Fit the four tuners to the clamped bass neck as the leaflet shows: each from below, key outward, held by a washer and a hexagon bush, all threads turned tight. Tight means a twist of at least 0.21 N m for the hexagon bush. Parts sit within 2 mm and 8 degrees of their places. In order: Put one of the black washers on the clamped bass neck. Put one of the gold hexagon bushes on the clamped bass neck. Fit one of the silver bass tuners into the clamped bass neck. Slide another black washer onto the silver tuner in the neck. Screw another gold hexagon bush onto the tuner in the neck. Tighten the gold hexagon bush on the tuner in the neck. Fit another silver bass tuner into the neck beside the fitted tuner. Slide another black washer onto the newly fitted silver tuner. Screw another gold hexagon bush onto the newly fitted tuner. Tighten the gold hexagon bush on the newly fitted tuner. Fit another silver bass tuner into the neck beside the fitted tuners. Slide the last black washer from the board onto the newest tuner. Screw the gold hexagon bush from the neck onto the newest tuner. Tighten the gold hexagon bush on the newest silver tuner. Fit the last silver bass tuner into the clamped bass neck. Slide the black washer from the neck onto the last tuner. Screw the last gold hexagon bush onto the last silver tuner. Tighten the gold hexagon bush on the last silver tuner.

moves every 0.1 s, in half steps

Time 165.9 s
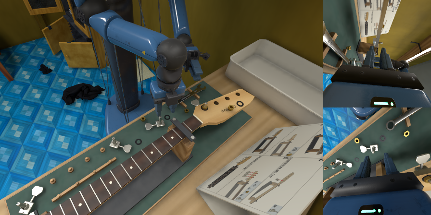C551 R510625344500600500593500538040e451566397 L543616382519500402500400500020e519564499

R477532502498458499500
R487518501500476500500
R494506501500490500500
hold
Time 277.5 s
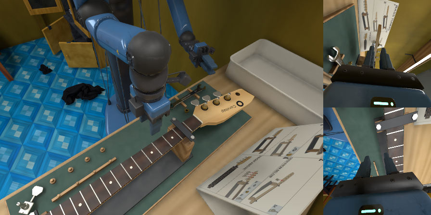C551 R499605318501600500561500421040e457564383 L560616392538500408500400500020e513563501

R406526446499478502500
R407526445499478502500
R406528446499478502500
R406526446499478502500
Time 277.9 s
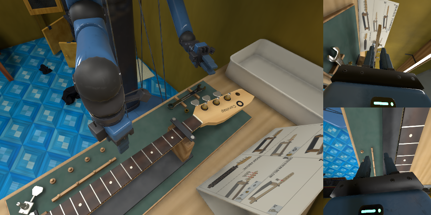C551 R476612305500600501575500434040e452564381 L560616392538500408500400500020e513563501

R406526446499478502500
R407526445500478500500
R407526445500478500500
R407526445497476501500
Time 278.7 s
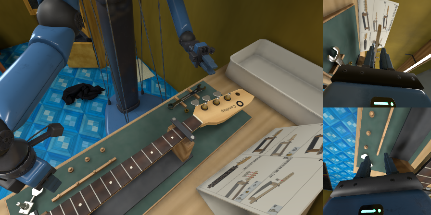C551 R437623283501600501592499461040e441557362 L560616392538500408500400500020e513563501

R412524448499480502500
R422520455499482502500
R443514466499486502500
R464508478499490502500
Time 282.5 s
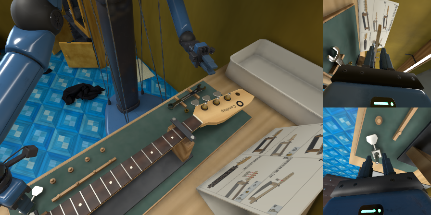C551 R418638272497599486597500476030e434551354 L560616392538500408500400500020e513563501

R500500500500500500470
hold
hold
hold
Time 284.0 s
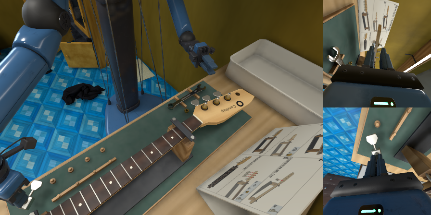C551 R420630274497599485597500476007e436555360 L560616392538500408500400500020e513563501

R555478537500492500500
R571478548500490500500
R583476556500490500500
R587476561502490501500
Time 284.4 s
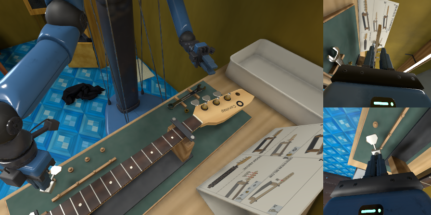C551 R433626283497599485598500482007e442561373 L560616392538500408500400500020e513563501

R587474561502488501500
R588474559501488498500
R588474559501490498500
R588474559501488498500
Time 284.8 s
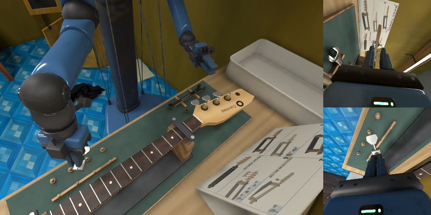C551 R454619297498599485600500491007e446565385 L560616392538500408500400500020e513563501

R588476559501488498500
R588476559501488498500
R587474561500488500500
R588474559500490500500
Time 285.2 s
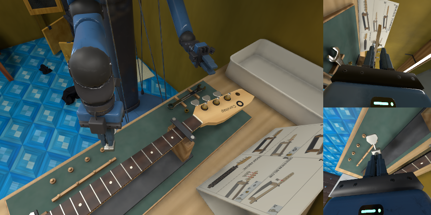C551 R471614309500599485600500499007e447566394 L560616392538500408500400500020e513563501

R590474560501490498500
R590474560501488498500
R588474559501488498500
R588476559501488498500
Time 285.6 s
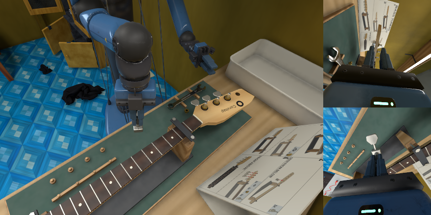C551 R493607323501599485600500508007e448567397 L560616392538500408500400500020e513563501

R591480559501488498500
R592484560503488499500
R591490561503488499500
R593496563501488498500
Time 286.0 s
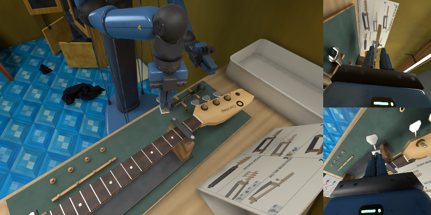C551 R510604335502599485599500516007e453566396 L560616392538500408500400500020e513563501

R593500563500490500500
R591502561500490500500
R591502561501488498500
R593504563501488498500
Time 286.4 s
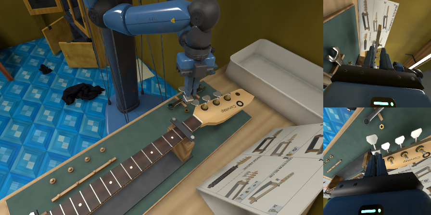C551 R532604350503599485597501525007e461565395 L560616392538500408500400500020e513563501

R593504563501488498500
R593504563501488498500
R591504561501488498500
R588504559501488498500
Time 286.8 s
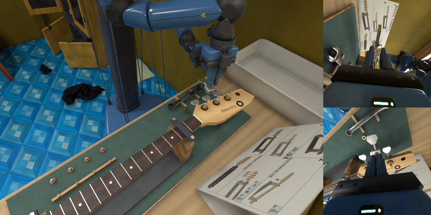C551 R552605364505599486594500534007e474561395 L560616392539500408500400500020e513563501

R581504555501490498500
R566504545501492498500
R546506531500494500500
R525512517500496500500
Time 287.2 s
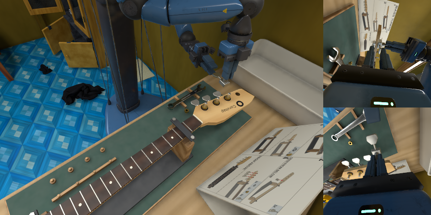C551 R566607373505599486592501539007e485557396 L560616392538500408500400500020e513563501

R513516506
R504512501
hold
hold
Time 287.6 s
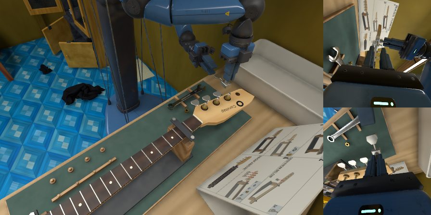C551 R568609374506599486592500540007e486556396 L560616392538500408500400500020e513563501

hold
L504500486
L512500472
L516498462
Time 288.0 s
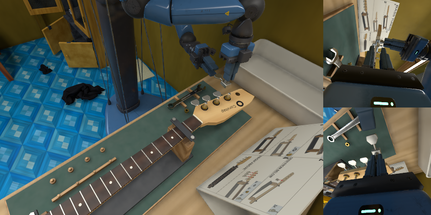C551 R568609374506599486592500540007e486556396 L561616389538500408500400500020e514563499

L517498461
L512500467
L507500478
L504500491
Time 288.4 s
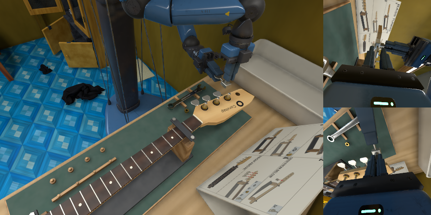C551 R568609374506599486592500540007e486556396 L563616382538500408500400500020e517565493

L501500498
hold
L500498500500500500480
hold
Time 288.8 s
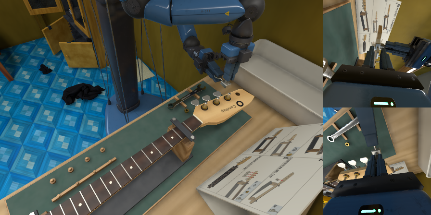C551 R568609374506599486592500540007e486556396 L564616382538500408500400500020e517565493

hold
hold
hold
hold
hold
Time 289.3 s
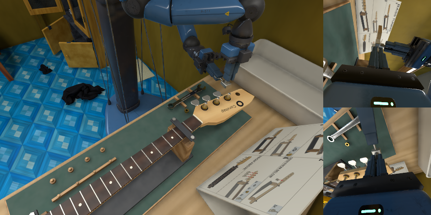C551 R568609374506599486592500540007e486556396 L564615382538500408500400500004e517565493

hold
R500500500500500500523
hold
hold
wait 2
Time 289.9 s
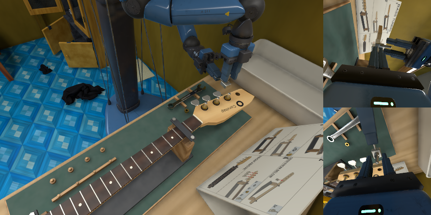C551 R568609374506599486592500540030e486556396 L564616382538500408500400500004e517565493

hold
R500490500
R500474500
R500464500
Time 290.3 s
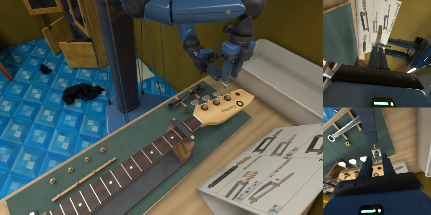C551 R568607374506599486592500540030e486556396 L564616382538500408500400500004e517565493

R501462498
R503470492502500501510
R506482484503500502500
R512494472507500504500
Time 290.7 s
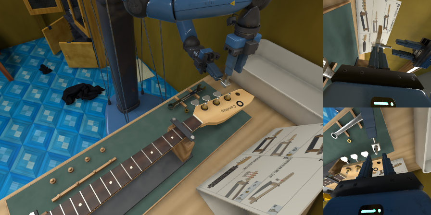C551 R569600372505599488592500540030e488555395 L564616382538500408500400500004e517565493

R519498455511500505500
R522500445512500503500
R525500442511500505500
R521498451511500505500
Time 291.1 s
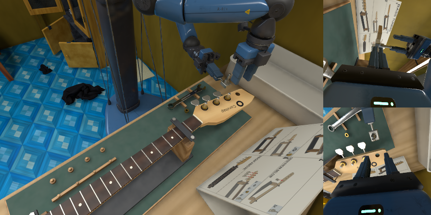C551 R573601363502600495592500540040e496548387 L564616382538500408500400500004e517565493

R516498465508500503500
R508498481504500501500
R502498494
hold
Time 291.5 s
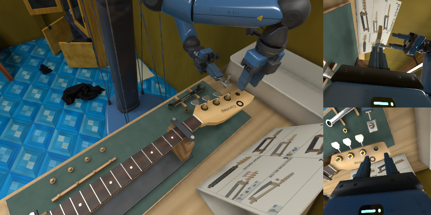C551 R576600356500600501592500540040e500544383 L564616382538500408500400500004e517565493

hold
hold
hold
hold
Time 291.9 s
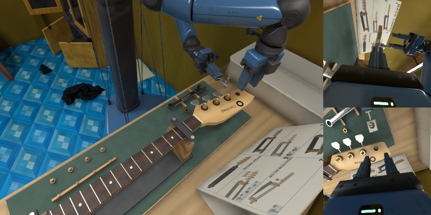C551 R576600356500600500592500540040e500544383 L564616382538500408500400500004e517565493

R502500501
hold
R500500500
hold
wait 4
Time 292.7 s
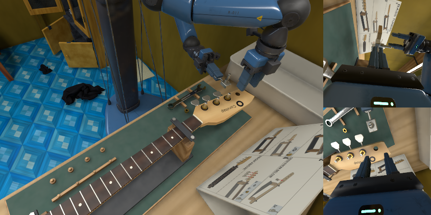C551 R576601356500600500592500540040e501544383 L564616382538500408500400500004e517565493

hold
hold
R496502481499486502495 L501508498505500503500
R491504460499474502500 L501520496513500506500
R491504456500474500500 L502530494519502508500
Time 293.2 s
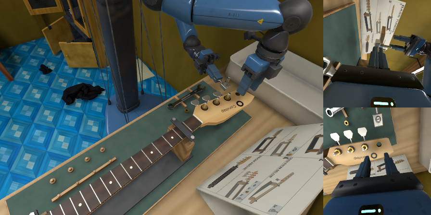C551 R575601351500600500586500551035e501543381 L564619381538507408503400494004e517565493

R493504464501478498500 L503536492522502510500
R495502479500488500500 L504536491523500508500
L505530489522500507500
L509522480514500507500
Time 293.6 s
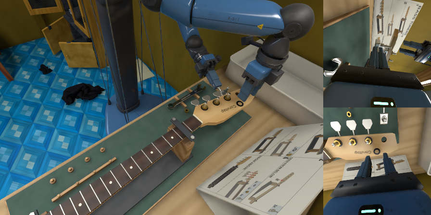C551 R574602347500600500582500557035e501542379 L565625379537523410509403479004e517565492

L513514470509500504500
L515506464
L515500460502500501500
L512498467499500502500
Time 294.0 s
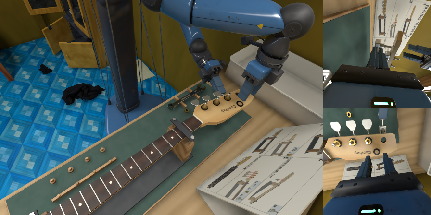C551 R574602347500600500582500557035e501542379 L568627370536527411511404475004e520566485

L509494480497500498500
L505490489491500496500
L502486494486500496500
L502484497483500493500
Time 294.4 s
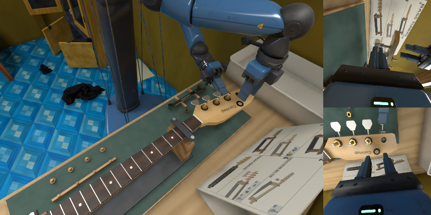C551 R574602347500600500582500557035e501542379 L569625368537520409508402482004e522567481

L503484495481500492500
L503486492480500491500
L503488492480500491500
L502490494486500493500
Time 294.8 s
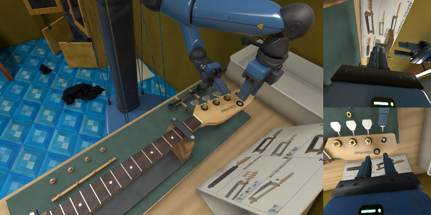C551 R574602347500600500582500557035e501542379 L570623367538504407502400497004e524567476

L501492496491500496500
L499490497494500498500
L500490500
hold
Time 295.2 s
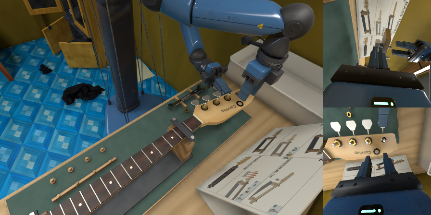C551 R574602347500600500582500557035e501542379 L570621366538500407501400500004e524567475

hold
L499498502
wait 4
R499498502
hold
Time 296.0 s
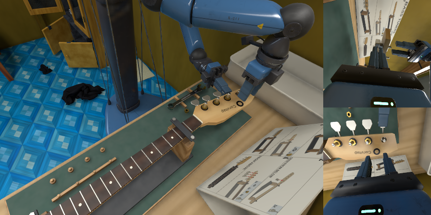C551 R574602347500600500582500557035e501542379 L570621366538500407501400500004e524567475

hold
hold
L500494500
L500490500
L499488502
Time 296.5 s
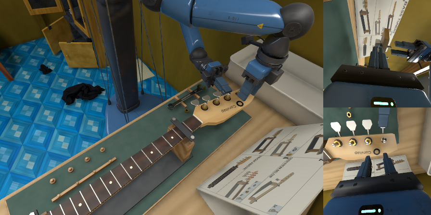C551 R574602347500600500582500557035e501542379 L570619366538500407501400500004e524567476

L499488502
hold
hold
hold
R496516502
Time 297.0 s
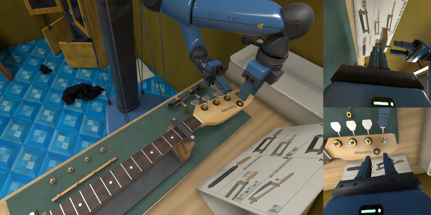C551 R574602347500600500582500557035e501542379 L570618366538500407501400500004e523567477

R496536502
R498544503
R499540502
R499530502
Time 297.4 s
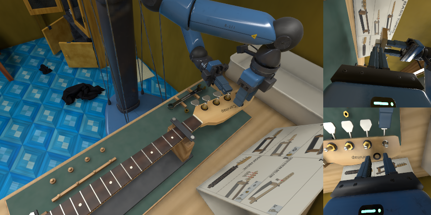C551 R573609348499600500582500557035e501542379 L570618366538500407501400500004e523567477

R499518502
hold
R500502500
R500500500500498500465
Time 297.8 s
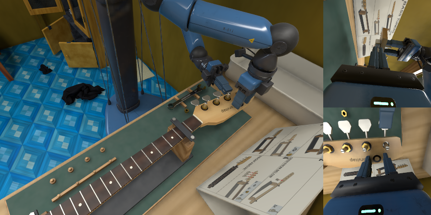C551 R573613348500600500582500557035e501542379 L570618366538500407501400500004e524567477

hold
R500500500500500500500
hold
hold
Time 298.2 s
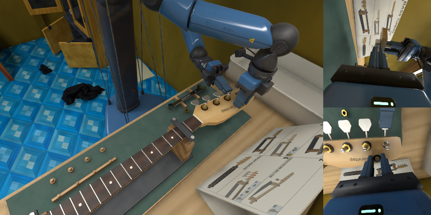C551 R573613348500600500582500558022e501542379 L570618366538500407501400500004e524567477

hold
hold
hold
R499484502
R499466502
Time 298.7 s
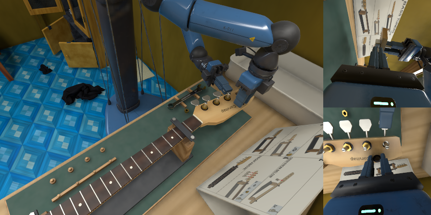C551 R573610348500600500582500558022e501543379 L570618366538500407501400500004e524567477

R500458507
R502460516
R503466531
R504472544
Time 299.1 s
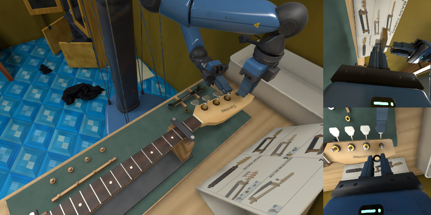C551 R574603351500600500582500558022e500544381 L570618366538500407501400500004e523567477

R504480541
R504486529
R502492516
hold
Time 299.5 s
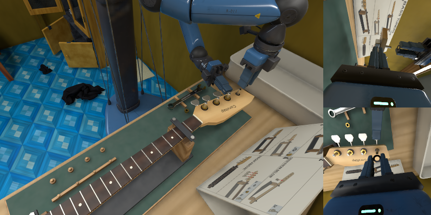C551 R575600358500600500582500558022e499545384 L570618366538500407501400500004e524567477

hold
R500500500
hold
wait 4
R498514503
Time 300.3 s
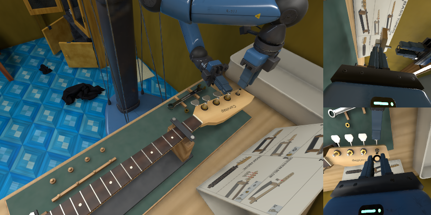C551 R575600358500600500582500558022e500545384 L570618366538500407501400500004e523567477

R496528507
R496532507
R498530503
R500530500
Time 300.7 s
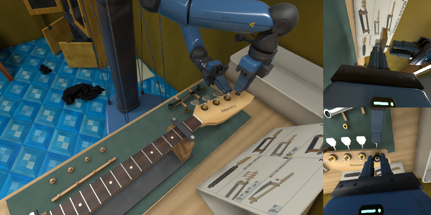C551 R574607359499600500582500558022e499546385 L570618366538500407501400500004e523567477

R500532500
R498526499
R497518501500500500510
R500508500500500500508
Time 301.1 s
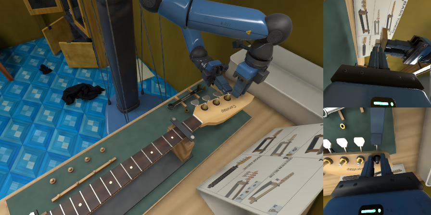C551 R574612359499600500582500558022e499546385 L570618366538500407501400500004e523567477

hold
hold
hold
hold
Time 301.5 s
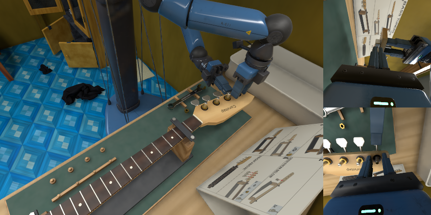C551 R574612359499600500582500558030e499545385 L570618366538500407501400500004e523567477

hold
hold
R499480502
R499460502
R496456502500494500497
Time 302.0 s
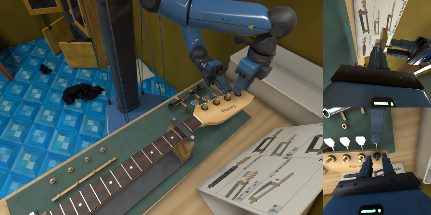C551 R574608359500600500582500558030e499546385 L570618366538500407501400500004e523567477

R489462505500486500497
R479478510502474501500
R471492514503460502500
R458498520504444505500
